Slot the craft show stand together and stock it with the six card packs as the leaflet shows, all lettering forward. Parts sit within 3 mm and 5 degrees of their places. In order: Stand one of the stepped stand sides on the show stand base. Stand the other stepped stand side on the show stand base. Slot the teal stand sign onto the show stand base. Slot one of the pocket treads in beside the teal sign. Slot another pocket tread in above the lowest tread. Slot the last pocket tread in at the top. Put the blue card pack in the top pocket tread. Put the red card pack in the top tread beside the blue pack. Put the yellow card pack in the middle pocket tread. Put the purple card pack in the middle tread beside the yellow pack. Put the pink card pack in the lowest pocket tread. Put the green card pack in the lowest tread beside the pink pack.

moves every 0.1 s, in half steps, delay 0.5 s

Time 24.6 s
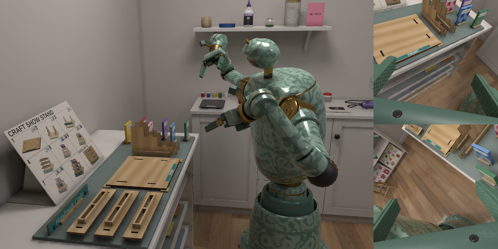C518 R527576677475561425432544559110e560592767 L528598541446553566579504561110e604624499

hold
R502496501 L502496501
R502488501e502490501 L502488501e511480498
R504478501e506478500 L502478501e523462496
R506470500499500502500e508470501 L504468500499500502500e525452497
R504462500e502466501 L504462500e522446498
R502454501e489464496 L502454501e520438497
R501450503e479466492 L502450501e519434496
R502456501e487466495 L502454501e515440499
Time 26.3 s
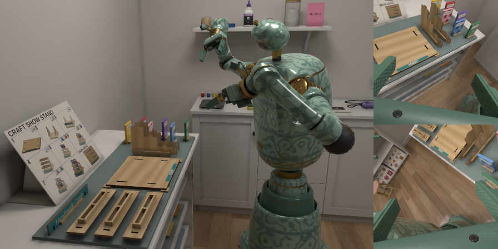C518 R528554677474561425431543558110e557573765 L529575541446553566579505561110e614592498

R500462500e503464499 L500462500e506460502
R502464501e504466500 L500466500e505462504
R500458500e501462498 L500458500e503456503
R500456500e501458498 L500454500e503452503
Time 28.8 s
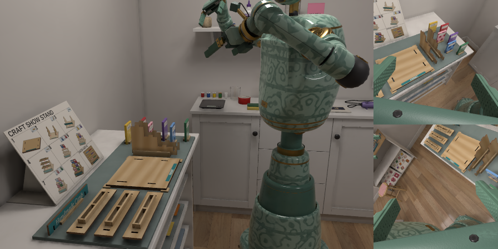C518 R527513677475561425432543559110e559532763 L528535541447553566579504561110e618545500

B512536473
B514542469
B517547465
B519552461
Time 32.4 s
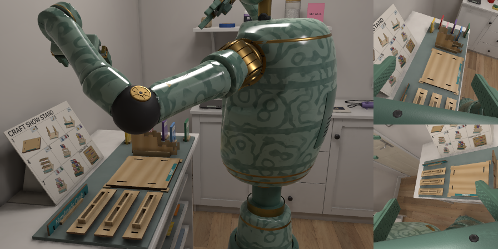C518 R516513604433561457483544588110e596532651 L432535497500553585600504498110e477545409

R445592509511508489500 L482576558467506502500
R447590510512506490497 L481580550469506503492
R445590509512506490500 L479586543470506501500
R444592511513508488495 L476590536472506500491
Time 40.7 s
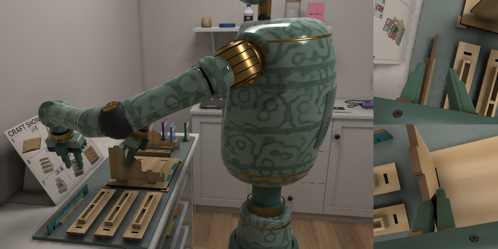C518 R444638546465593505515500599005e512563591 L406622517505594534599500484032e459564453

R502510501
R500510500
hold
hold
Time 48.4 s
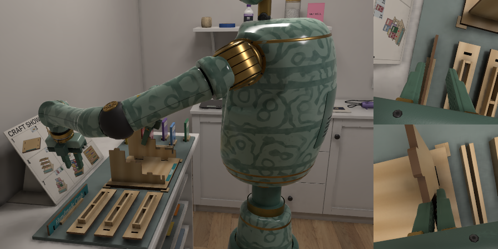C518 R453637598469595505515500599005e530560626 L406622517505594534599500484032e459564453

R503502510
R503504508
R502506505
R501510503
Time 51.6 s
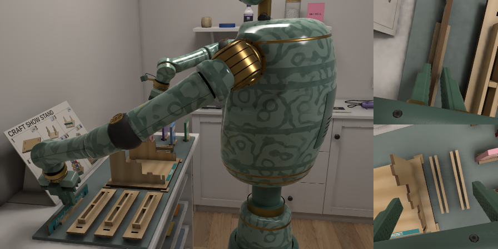C518 R462608618467594505516500599109e546541643 L402649503506594535599500483005e463573459

R498500499
hold
hold
R497502501
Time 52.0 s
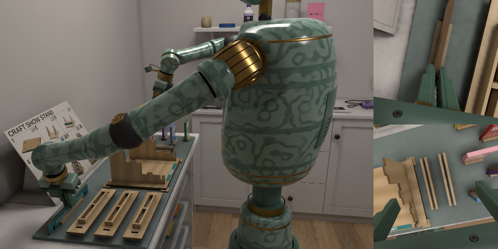C518 R464603623466594505517500599109e549539644 L402649503505593535599501484005e463573459

R496502500
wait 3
L500488500
L504464501
L524444505
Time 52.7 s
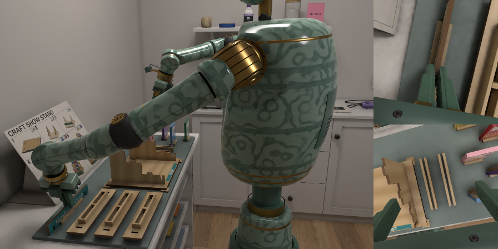C518 R464604623466594505517500599109e549539644 L402649503505593535599501484005e463573459

L553442507
L582456510
L598470512503502497500
L603478511e533504436
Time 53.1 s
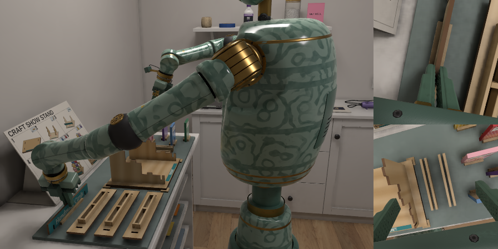C518 R464604623467594505517500599109e549539644 L402646503505594534599501484005e463572455

L604478514e531504446
L606478515
L605480512
L605480512
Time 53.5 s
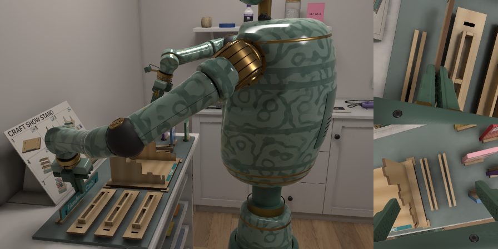C518 R464604623466594505517500599109e549539644 L418636505504594535599502484005e467571437

L604480514
L604478514
L601480517
L585484541
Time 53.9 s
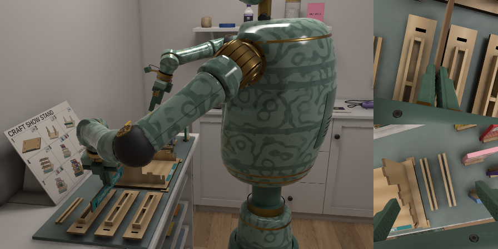C518 R464604623466594505517500599109e549539644 L440632507504594535599502483005e474571426

L564488569
L541494590
L524498599
L518500603
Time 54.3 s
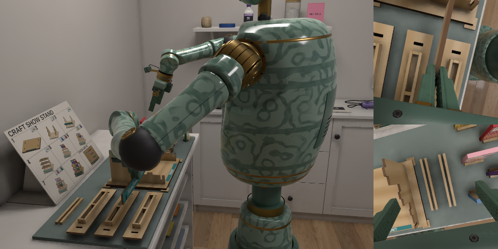C518 R464604623466594505517500599109e549539644 L462628510505594535599501483005e477571421

L518500603
L517498601
L517498601e483498601
L517500601e479482601
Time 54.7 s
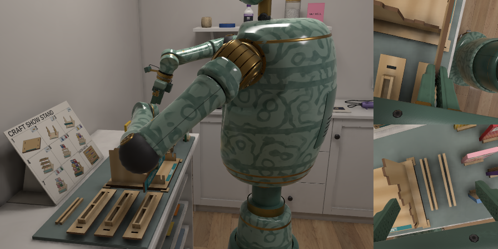C518 R464604623466594505517500599109e549539644 L472627528505594535599501483005e472579437

L517502596e485480595
L513516571e496488571
L507532543e508502541
L504538519
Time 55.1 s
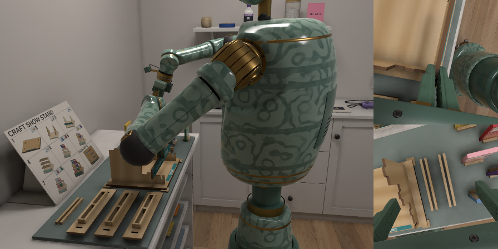C518 R464604623466594506517500599109e549539644 L476627551506594534599500483005e469582460

L501534503
L501520498
hold
hold
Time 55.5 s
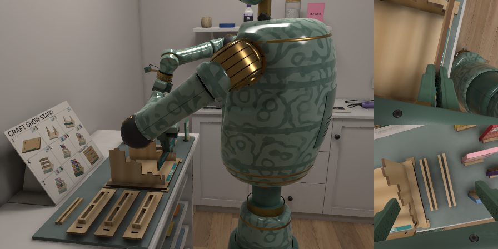C518 R464604623466594505517500599109e549539644 L479631568505594534599501483005e467580476

hold
hold
L500506496
L500510494498500499500
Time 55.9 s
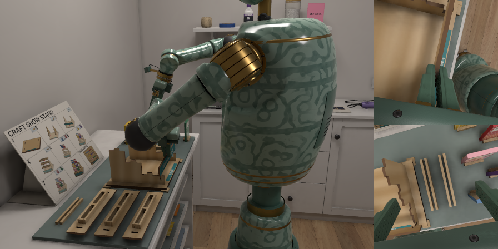C518 R464604623466594505517500599109e549539644 L479636568505594535599501483005e469582477

L500510496
L501508498
L501506498
hold
L498504499
L496506500
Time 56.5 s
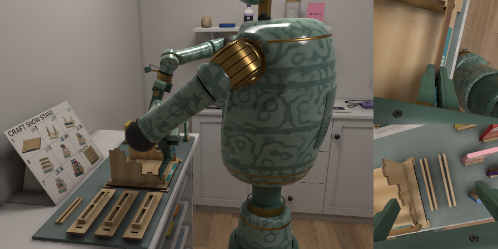C518 R464604623466594505517500599109e549539644 L479637567506594534599500483005e469582476

L492506499
L492508499
L496510499
L502512501
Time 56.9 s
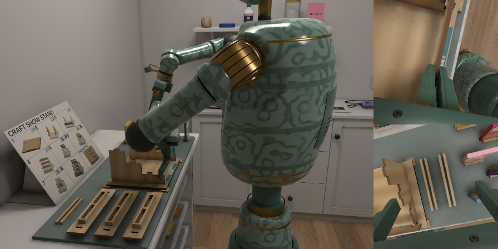C518 R464604623466594505517500599109e549539644 L479638567506594534599500483005e470582476

L503514499
L503514499
L503510499
L502506501
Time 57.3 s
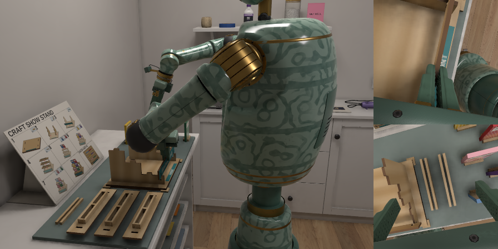C518 R464604623466594505517500599109e549539644 L478639567506594534599500483005e470583476

L502504505
L502504507
L502506507
L502506507
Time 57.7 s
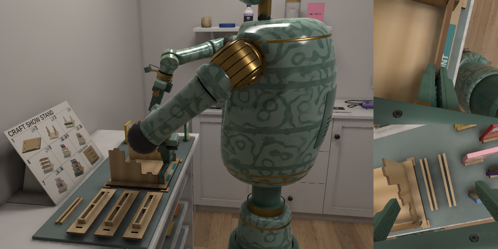C518 R464604623466594505517500599109e549539644 L478642567506594534599500483005e471584476

L503510503e496494505
L501508498e492490499
hold
L501500498
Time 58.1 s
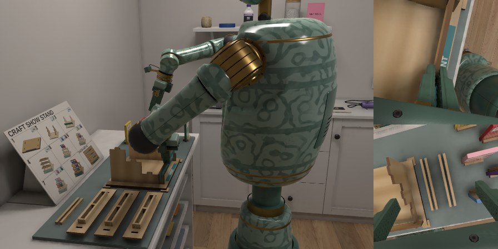C518 R464604623466594505517500599109e549539644 L478642568506594534599500483005e471584477

hold
hold
hold
hold
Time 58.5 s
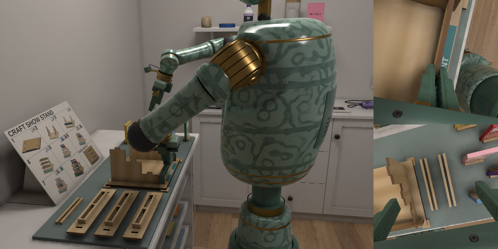C518 R464604623466594505517500599109e549539644 L478644568506594534599500483005e470583478

hold
L501506498
L501512496
L501512496
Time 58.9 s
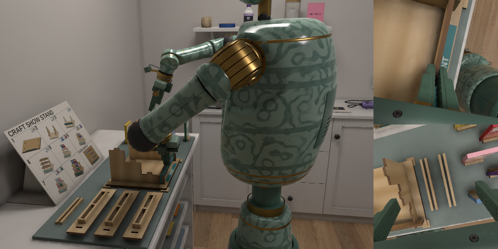C518 R464604623466594505517500599109e549539644 L478644568506594534599500483005e470583478

L501510498500500500525
hold
hold
hold
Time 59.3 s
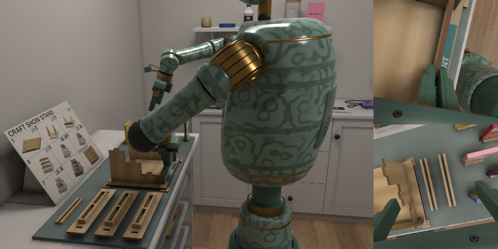C518 R464604623466594505517500599109e549539644 L478645568506594534599500483005e471584478

hold
hold
L500478496
L499460487500500500503
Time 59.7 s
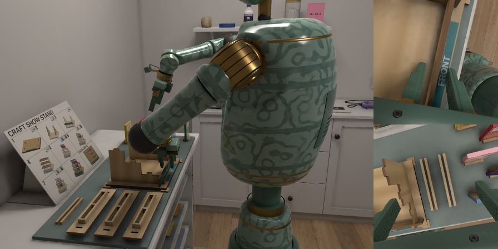C518 R464604623466594505517500599109e549539644 L478647568506594534599500483030e471584477

L492464454
L485478422498500499503
L483488404
L483492399497500501503
L482492401
L482492401498500499503
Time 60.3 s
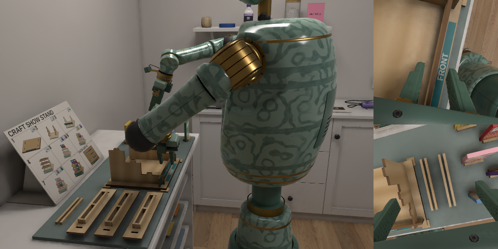C518 R464604623466594505517500599109e549539644 L477641563505594534599500483033e468581472

L483492399
L483492399498500499503
L482492401
L483492399
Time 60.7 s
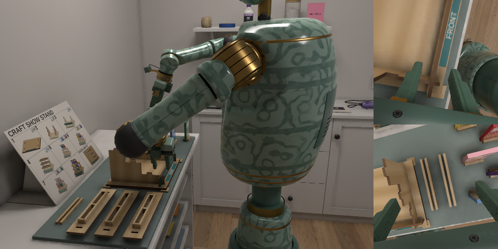C518 R464604623466594505517500599109e549539644 L473638542505594533599501483039e466577452

L483492399498500499500
L483492404497500501505
L486494413
L487494427498500499500
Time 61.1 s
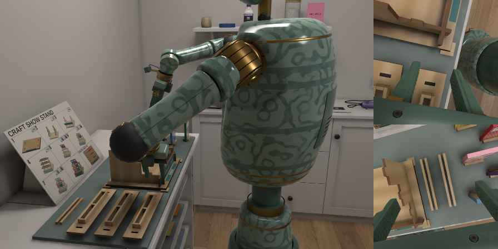C518 R464604623466594505517500599109e549539644 L469636520505594533599501483045e469570431

L491496450
L494498470
L497498486
hold
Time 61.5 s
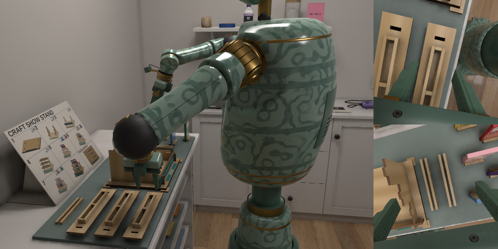C518 R464604623466594505517500599109e549539644 L466635499504595532599501483050e476560415

hold
L500520500
L503542499499500502500
L503552499
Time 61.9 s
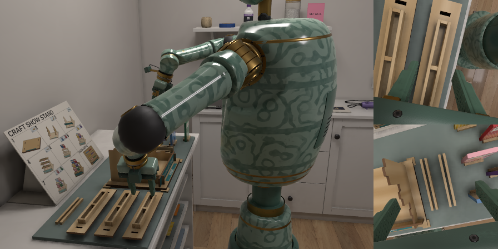C518 R464604623466594505517500599109e549539644 L464634492505595531599501483050e480555410

L503554499500500500485
L503546499
L501532498
L503516499
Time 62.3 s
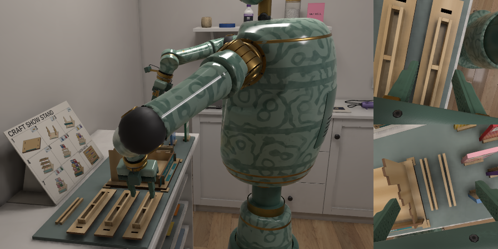C518 R464604623466594505517500599109e549539644 L464639492504595531599501483050e479557411

hold
L500498500
L500498500500500500465
hold
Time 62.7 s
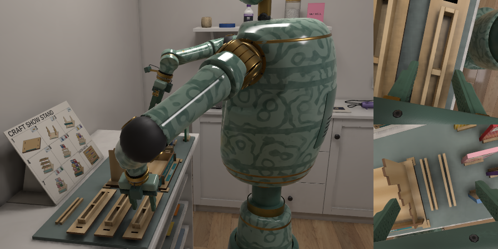C518 R464604623466594505517500599109e549539644 L465649492505595531599501483050e479562413

hold
hold
hold
hold
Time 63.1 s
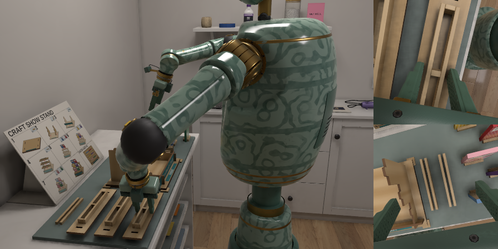C518 R464604623466594505517500599109e549539644 L465649492504595531599501483024e479563413

L500472500
L500446506
L502440533
L506448564
L506464590
L508482604
L510492609
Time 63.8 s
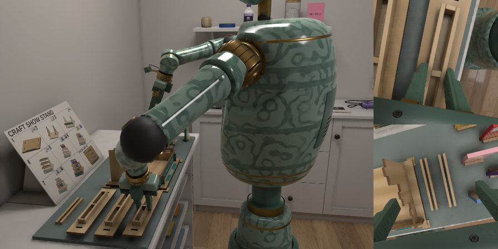C518 R464604623466594505517500599109e549539644 L465644492504595531599501483024e479560412

L510494609
L511496607
L511498607
L509498606
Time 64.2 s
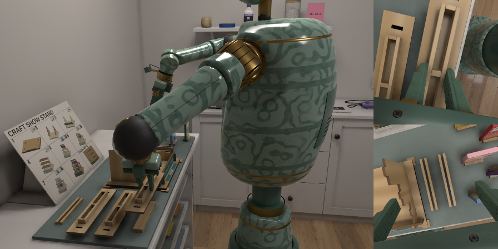C518 R464604623466594506517500599109e549539644 L466636510505595531599501483024e472566423

L510498604
L509498600
L509498595
L506498586
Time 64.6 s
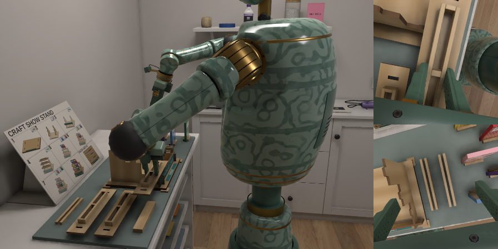C518 R464604623466594506517500599109e549539644 L468635534505595530599500483024e466574445

L503500576
L498508557
L494514534
L492508514
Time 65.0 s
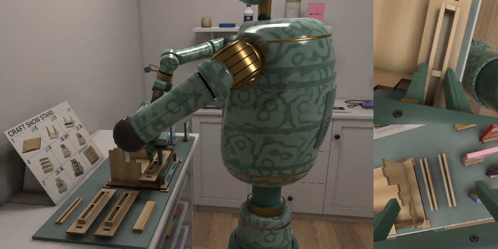C518 R464604623466594506517500599109e549539644 L470635556505595530599500483024e465577467

L497502503
hold
hold
hold
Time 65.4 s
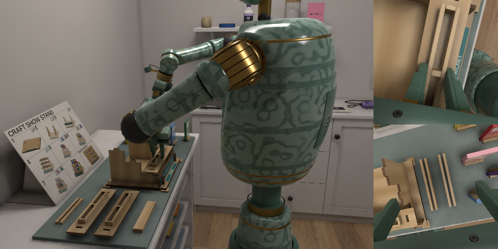C518 R464604623466594505517500599109e549539644 L470637569505595530599500483024e467577480

hold
L495504496
L489508494
L491508495
L498506499
L500506504
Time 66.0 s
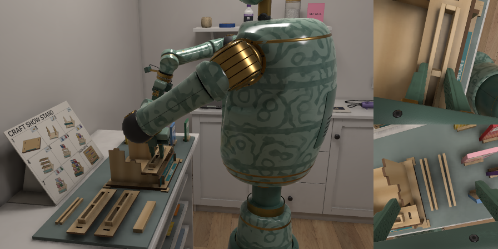C518 R464604623466594505517500599109e549539644 L469637570505595531599501483024e467578480

L502506507
L501506509
L502508507
hold
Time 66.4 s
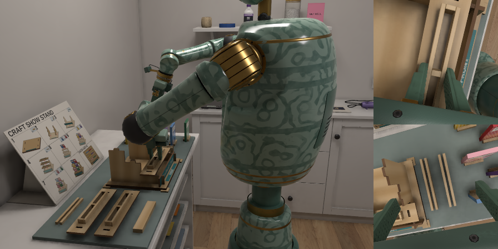C518 R464604623466594505517500599109e549539644 L468638569505595531599501483024e467578480

L501510498
L501512496
L500512494
hold
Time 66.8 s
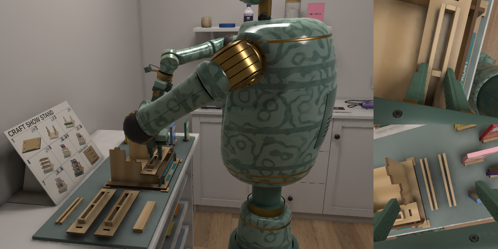C518 R464604623466594505517500599109e549539644 L468638570505595531599501483024e467578481

hold
hold
L501506498
L501498496
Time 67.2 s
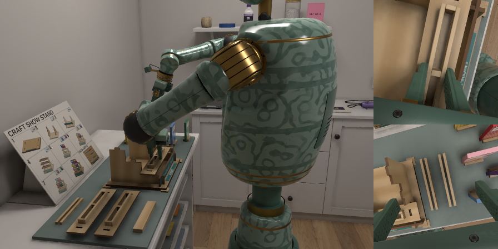C518 R464604623466594505517500599109e549539644 L468638570504595531599501483024e467578481

L503496499
L502492501
L502490501
L501490498
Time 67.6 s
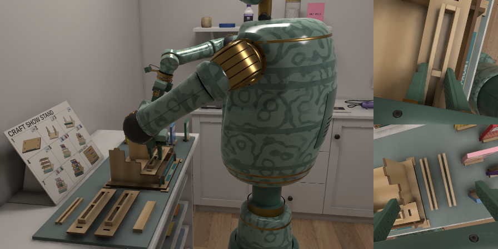C518 R464604623466594505517500599109e549539644 L467638570505595531599501483024e467578481

hold
hold
hold
L501504498
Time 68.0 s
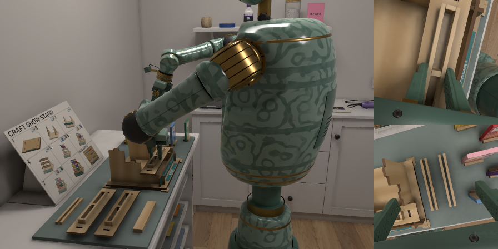C518 R464604623466594505517500599109e549539644 L468637570505595531599501483024e467577480

L499510497
L499510497
L503506499
L503504503
L504504506
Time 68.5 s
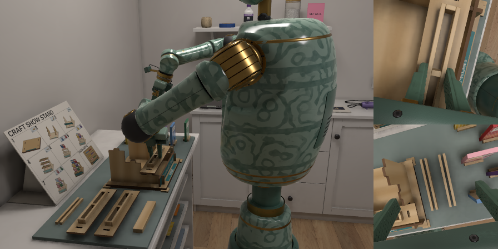C518 R464604623466594505517500599109e549539644 L468637569505595531599501483024e467577480

L503504508
L503506508
L501506503
L501504498
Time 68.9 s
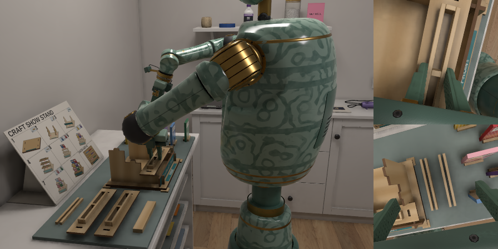C518 R464604623466594505517500599109e549539644 L467638569504595531599501483024e467578480

L500502494
L500500494
hold
L501500498
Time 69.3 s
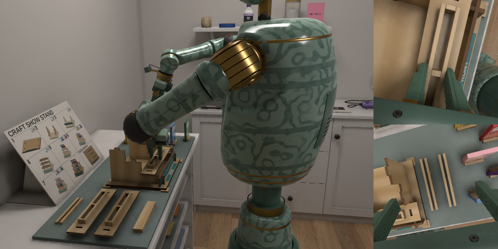C518 R464604623466594505517500599109e549539644 L468639571505595531599500483024e468578482

hold
hold
L500502500
L500504500
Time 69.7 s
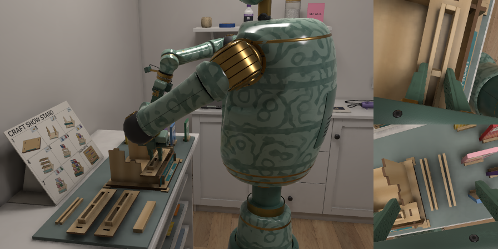C518 R464604623466594505517500599109e549539644 L468640570505595531599501483024e468578481

hold
L501502498500500500522
hold
hold
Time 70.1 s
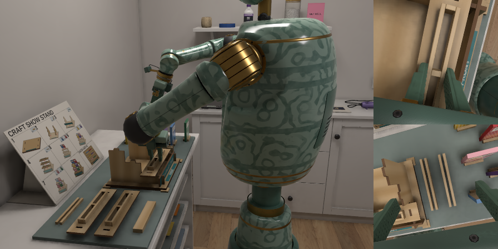C518 R464604623466594505517500599109e549539644 L468640570505595531599501483024e468578481

hold
hold
hold
L500476500
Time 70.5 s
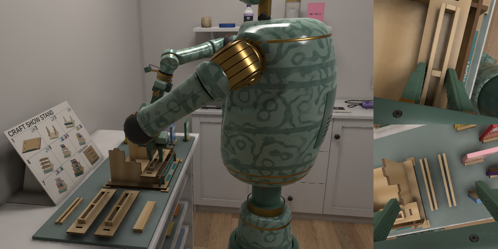C518 R464604623466594505517500599109e549539644 L468641570505595531599501483046e468579481

L501450498
L496434488
L490430470
L482450442
L474478417
L471498408501500498500
